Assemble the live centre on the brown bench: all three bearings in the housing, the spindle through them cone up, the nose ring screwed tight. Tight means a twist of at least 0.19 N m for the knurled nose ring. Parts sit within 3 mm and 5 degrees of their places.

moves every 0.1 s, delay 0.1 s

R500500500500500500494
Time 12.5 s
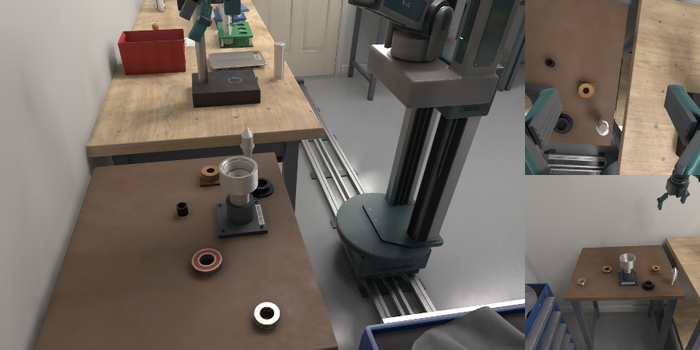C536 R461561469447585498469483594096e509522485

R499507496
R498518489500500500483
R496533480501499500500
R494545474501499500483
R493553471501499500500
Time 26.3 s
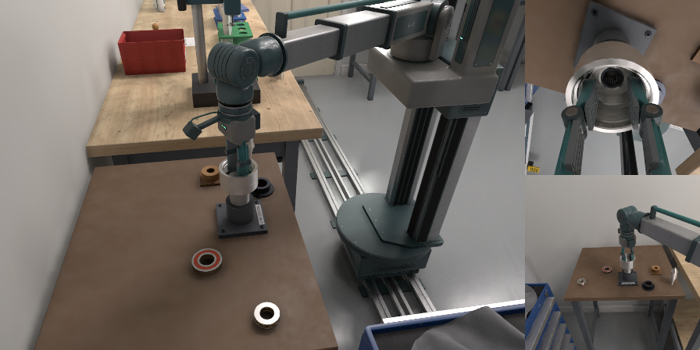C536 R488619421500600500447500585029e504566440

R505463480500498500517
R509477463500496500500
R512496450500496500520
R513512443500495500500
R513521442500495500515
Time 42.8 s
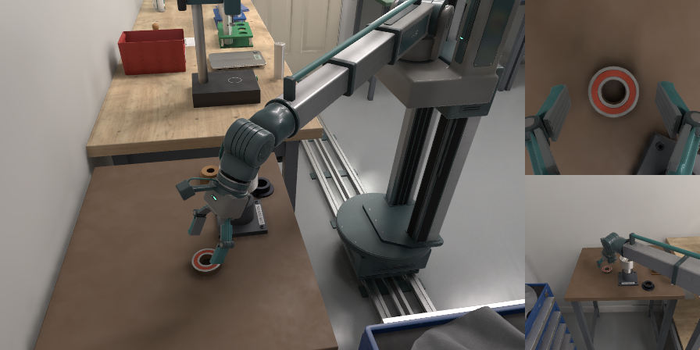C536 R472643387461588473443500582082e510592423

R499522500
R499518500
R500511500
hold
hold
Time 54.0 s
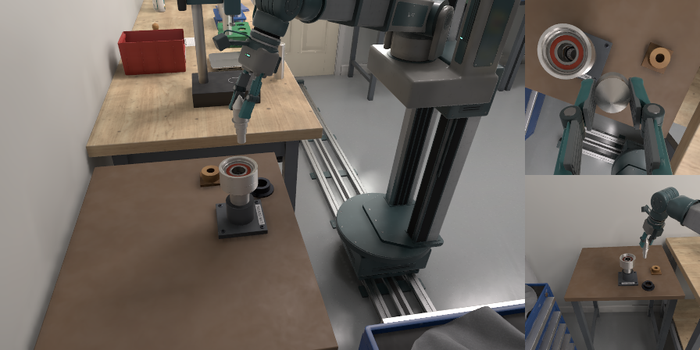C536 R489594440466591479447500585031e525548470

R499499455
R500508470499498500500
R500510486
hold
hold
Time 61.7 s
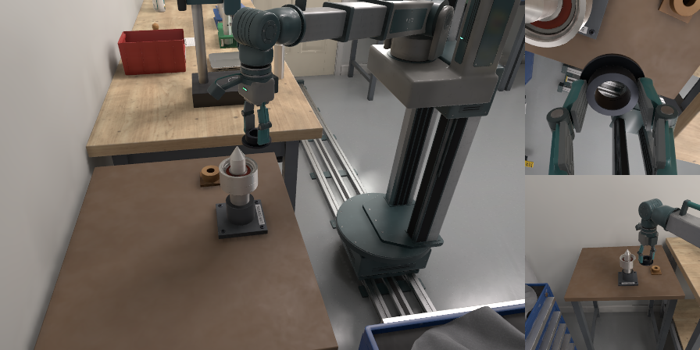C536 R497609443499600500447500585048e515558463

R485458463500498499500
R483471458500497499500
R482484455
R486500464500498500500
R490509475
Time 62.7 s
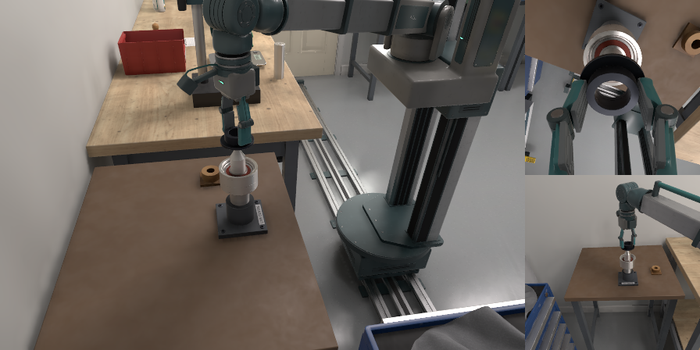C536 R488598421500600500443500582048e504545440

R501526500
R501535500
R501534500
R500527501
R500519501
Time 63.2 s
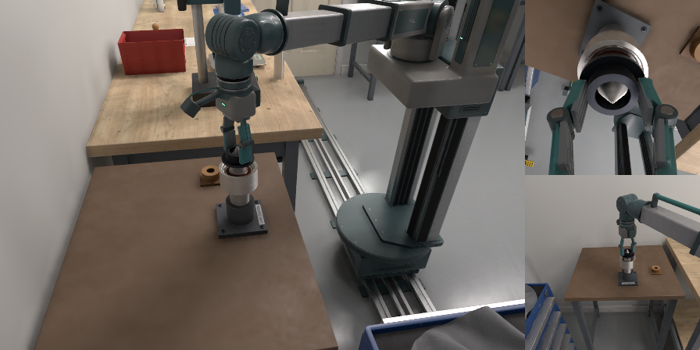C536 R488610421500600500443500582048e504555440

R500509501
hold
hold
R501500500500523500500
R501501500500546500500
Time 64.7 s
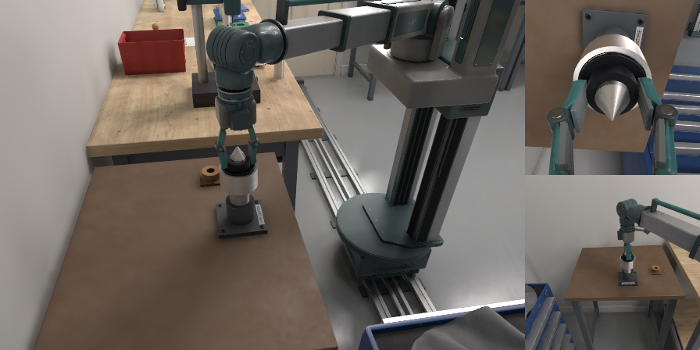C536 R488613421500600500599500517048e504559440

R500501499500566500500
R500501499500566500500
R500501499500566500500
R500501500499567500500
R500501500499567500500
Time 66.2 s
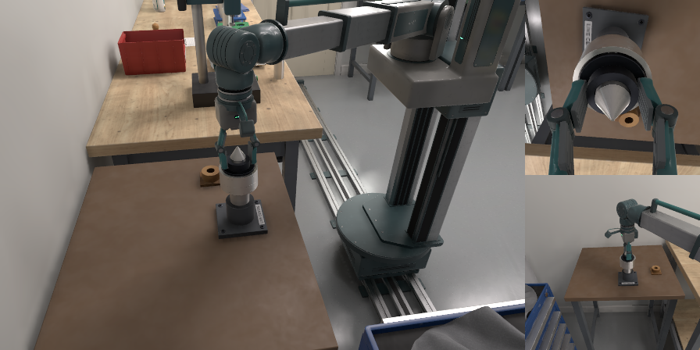C536 R488614421500600500402500479048e504560440

R500501500500563500500
R500501500500544500500
hold
hold
R500500500500501500500
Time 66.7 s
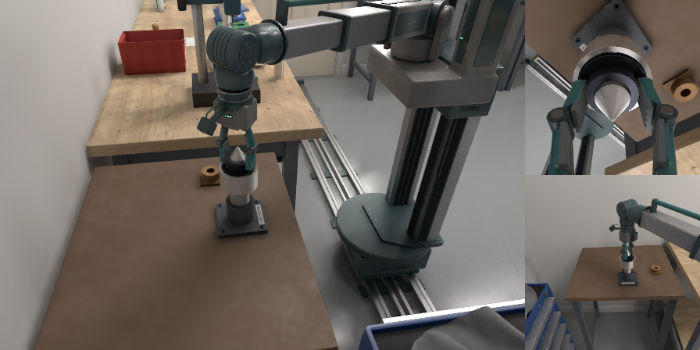C536 R488614421500600500412500547048e504560440

hold
R500499500
hold
hold
hold
R500500500500500500510
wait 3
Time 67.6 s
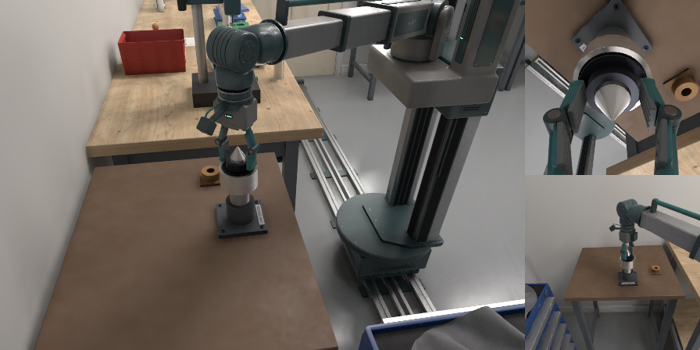C536 R488614421500600500412500547057e504560440

R500500500500498500500
R500501500500481500500
R500501500500459500500
R500501500500442500500
R500500500500436500500
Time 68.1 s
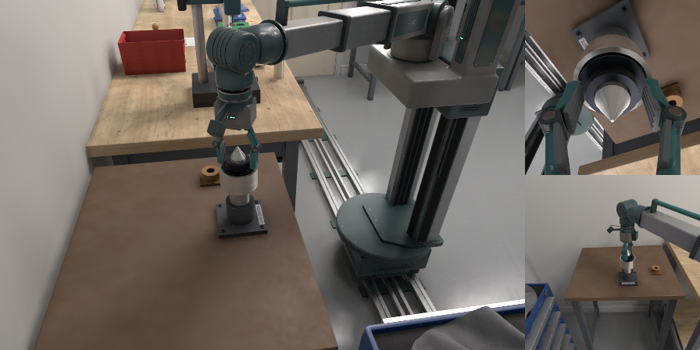C536 R488614421500600500402500518058e504560440

R500500500500434500500
R500500500500433500500
R500500500500433500500
R500500500500433500500
R500500500500434500500
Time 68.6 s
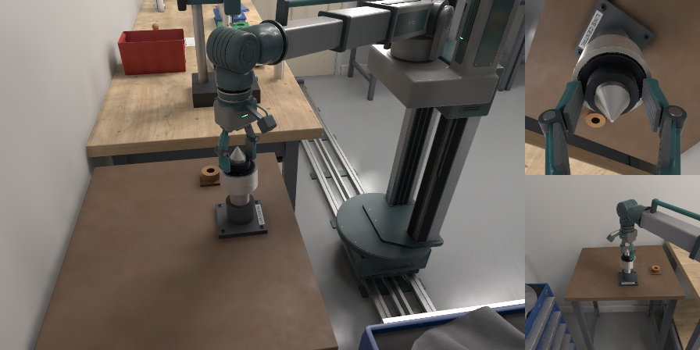C536 R488614421500600500434500425058e504560440

R500500500500434500500
R500500500500434500500
R500500500500433500500
R500500500500433500500
R500500500500433500500
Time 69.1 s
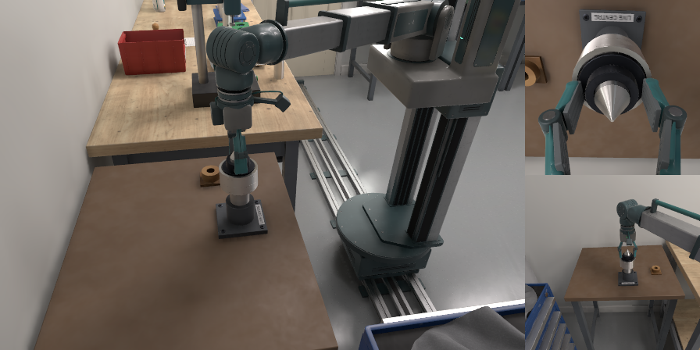C536 R488614421500600500532500405058e504560440

R500500500500433500500
R500500500500434500500
R500500500500434500500
R500499500500434500500
R500499500500433500500
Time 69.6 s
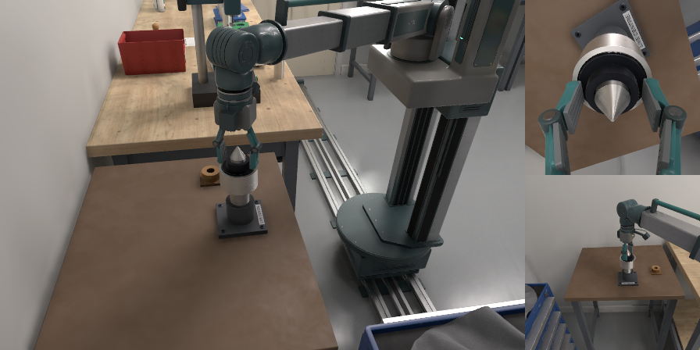C536 R488614421500600500598500480058e504560440

R500500500500433500500
R500500500500433500500
R500500500500433501500
R500500500500434501500
R500500500500434500500
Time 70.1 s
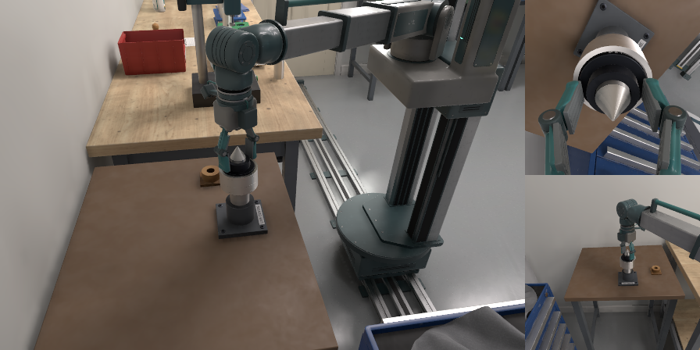C536 R488614421500600500567500575058e504560440

R500500500500434500500
R500500500500433500500
R500500500500433500500
R500500500500435500500
R500500500500452500500
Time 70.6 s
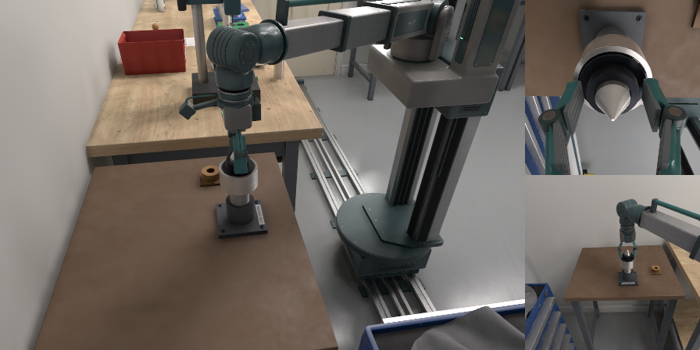C536 R488614421500600500470500595058e504560440

R500500500500474500500
hold
hold
hold
R500500501500501500486
hold
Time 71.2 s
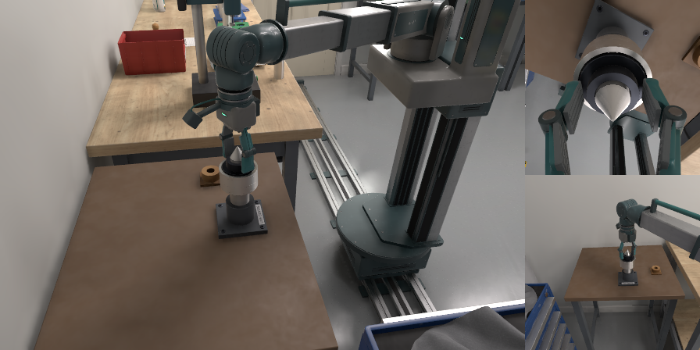C536 R488614421500600500440500580058e504560440

R500500500
hold
hold
R500500500
R500500500500501500500
R500500500500518500493
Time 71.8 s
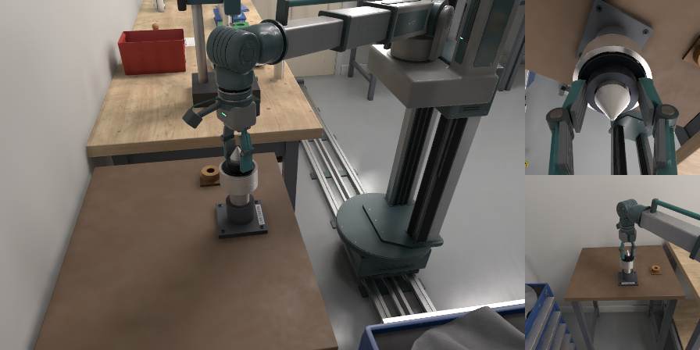C536 R488614421500600500441500581049e504560440

R500500500500541500500
R500500500500558500500
R500500500500565500500
R500500500500566500500
R500500500500567500504
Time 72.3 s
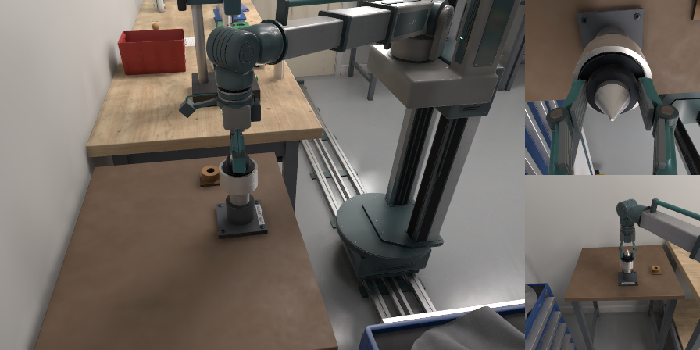C536 R488614421500600500498500600049e504560440

R500500500500567500500
R500500500500567500500
R500500500500567500500
R500500500500567500500
R500500500500567500500
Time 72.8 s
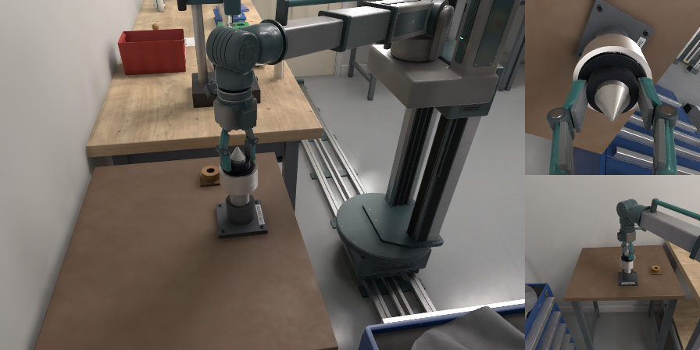C536 R488614421500600500585500552048e504560440

R500500500500566500500
R500500500500566500500
R500500500500567500500
R500500500500567500500
R500500500500567500500
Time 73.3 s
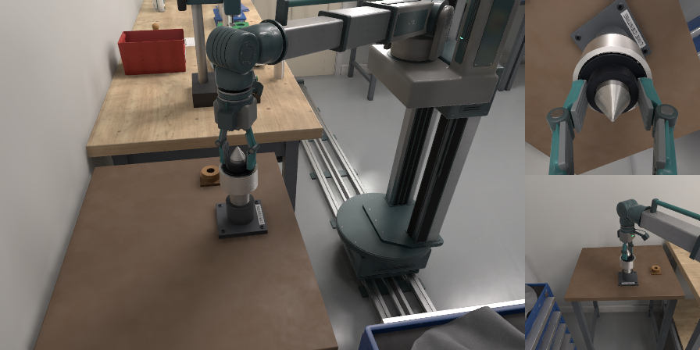C536 R488614421500600500588500453048e504560440

R500500500500567500500
R500500500500567500500
R500500500500566500500
R500500500500566500500
R500500500500567500500
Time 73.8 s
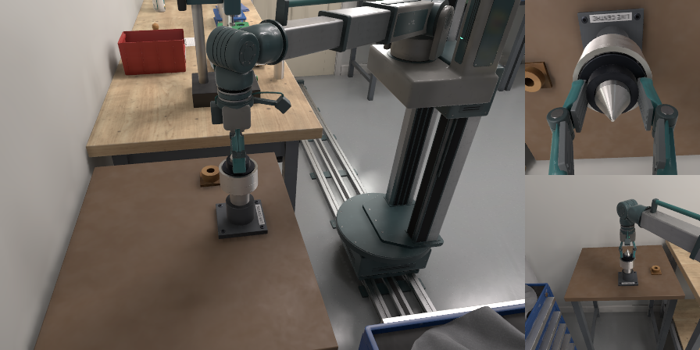C536 R488614421500600500503500400048e504560440

R500500500500567500500
R500500500500567500500
R500500500500567500500
R500500500500567500500
R500500500500566500500
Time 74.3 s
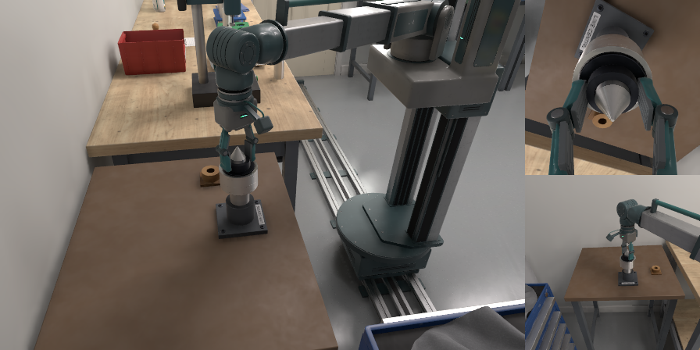C536 R488614421500600500415500447048e504560440

R500500500500566500500
R500500500500565500500
R500500500500548500500
R500500500500526500500
hold
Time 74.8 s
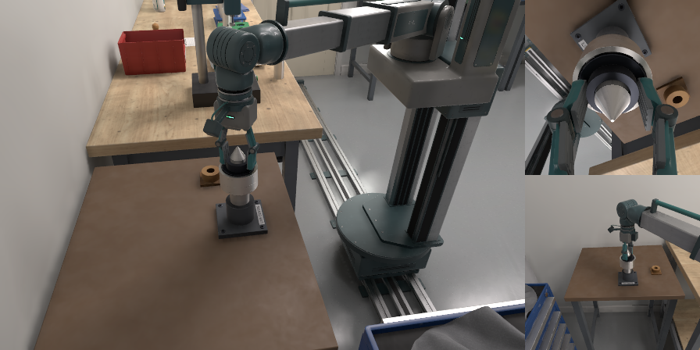C536 R488614421500600500409500541048e504560440

hold
hold
R500500500500500500510
hold
hold
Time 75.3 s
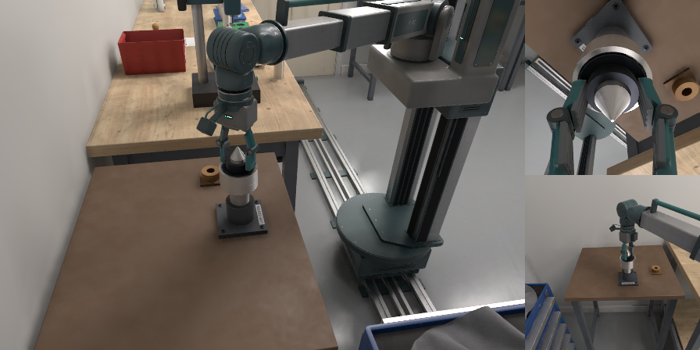C536 R488614421500600500412500548048e504560440

hold
R500500500500498500500
R500500500500481500500
R500500500500459500500
R500500500500442500500
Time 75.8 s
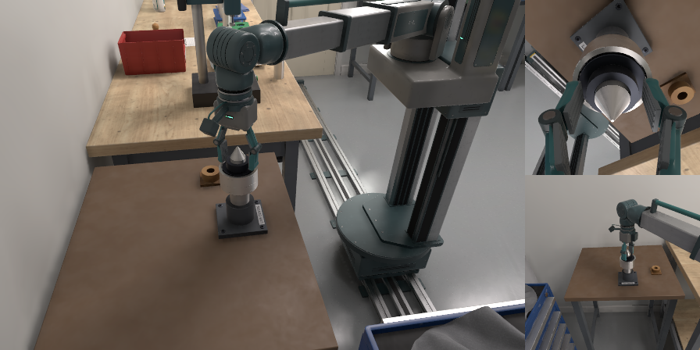C536 R488614421500600500407500536058e504560440

R500500500500435500500
R500500500500434500500
R500500500500434500500
R500500500500433500500
R500500500500433500500
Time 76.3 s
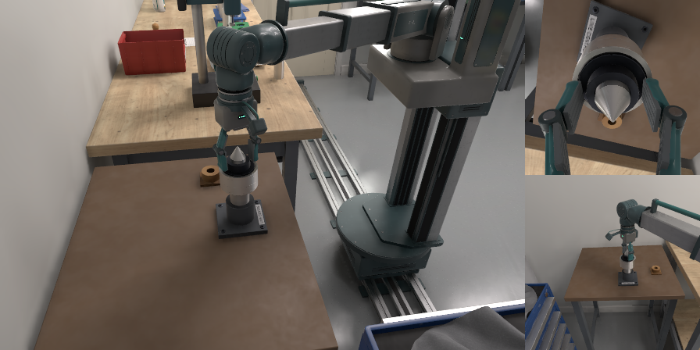C536 R488614421500600500420500440058e504560440

R500500500500433500500
R500500500500433500500
R500500500500433500500
R500500500500434500500
R500500500500434500500
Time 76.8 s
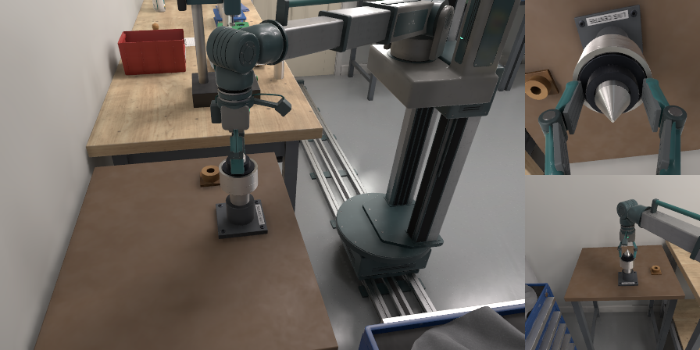C536 R488614421500600500512500401058e504560440

R500500500500434500500
R500500500500433500500
R500500500500433500500
R500500500500433500500
R500500500500433500500
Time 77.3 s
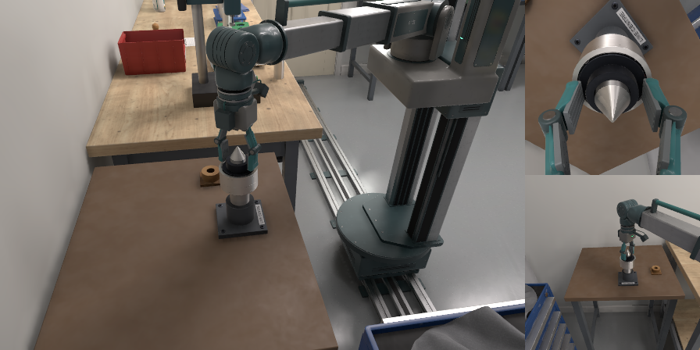C536 R488614421500600500592499460058e504560440

R500500500500433500500
R500500500500434500500
R500500500500434501500
R500500500500433501500
R500500500500433500500
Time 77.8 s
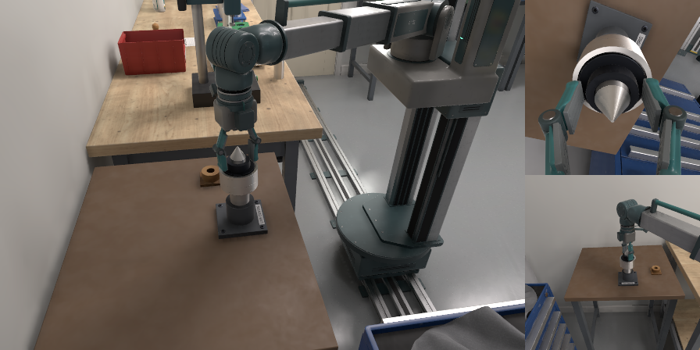C536 R488614421500600500581500559058e504560440

R500500500500433500500
R500500500500434500500
R500500500500433500500
R500500500500433500500
R500500500500435500500
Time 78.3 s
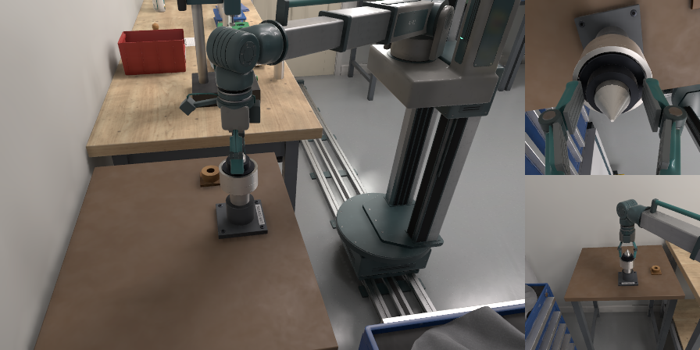C536 R488614421500600500489500599058e504560440

R500500500500452500500
hold
R500500500500492500500
hold
hold
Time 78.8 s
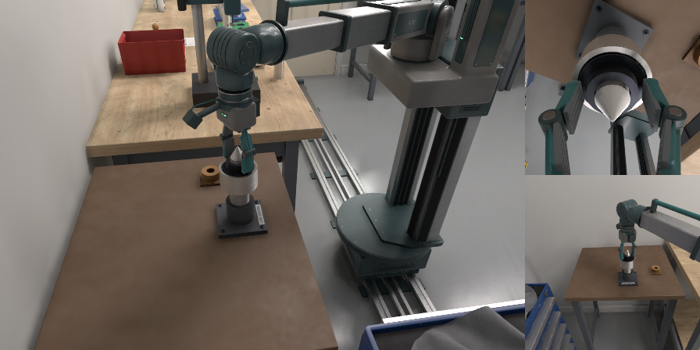C536 R488614421500600500441500580058e504560440

R500500500500500500486
hold
hold
hold
hold
hold
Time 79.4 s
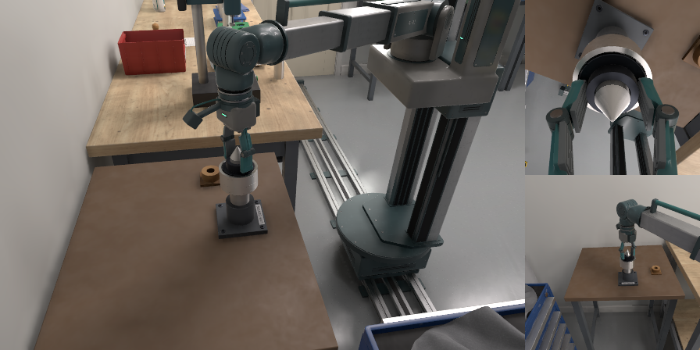C536 R488614421500600500441500580049e504560440

R500500500500501500500
R500500500500519500492
R500500500500541500500
R500500500500558500500
R500500500500565500500
R500500500500566500500
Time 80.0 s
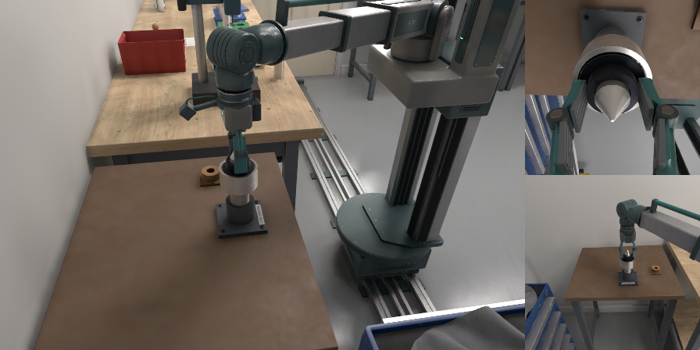C536 R488614421500600500487500599049e504560440

R500500500500567500500
R500500500500567500504
R500500500500567500500
R500500500500567500500
R500500500500567500500
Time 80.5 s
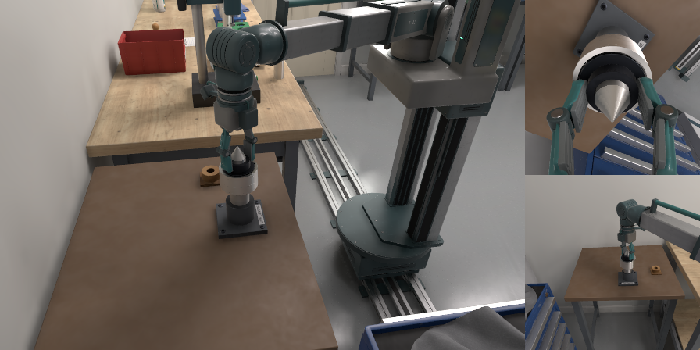C536 R488614421500600500579500561048e504560440

R500500500500566500500
R500500500500566500500
R500500500500567500500
R500500500500567500500
R500500500500567500500
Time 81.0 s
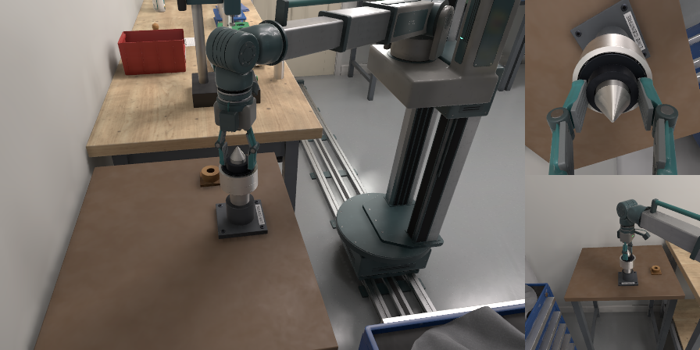C536 R488614421500600500593500462048e504560440

R500500500500566500500
R501500500500566500500
R501500500500567500500
R501500500500567500500
R501500500500567500500
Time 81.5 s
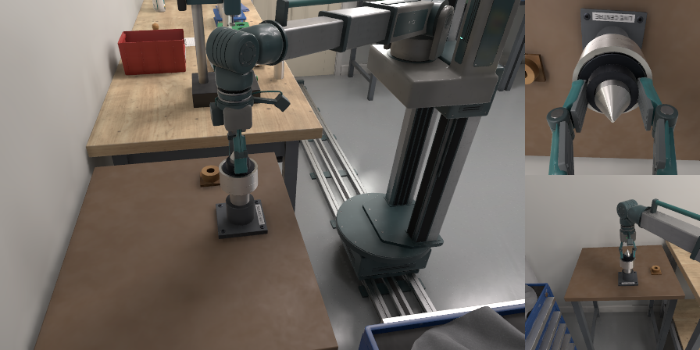C536 R488614421500600500514500401048e504560440

R501500500500567500500
R501500500500567500500
R500500500500566500500
R500500500500566500500
R500500500500567500500
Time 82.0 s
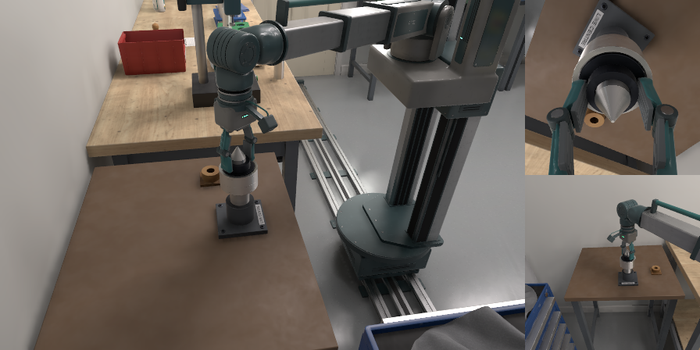C536 R488614421500600500422500438048e504560440

R500500500500567500500
R500500500500567500500
R500500499500565500500
R500500499500548500500
R500500500500525500500
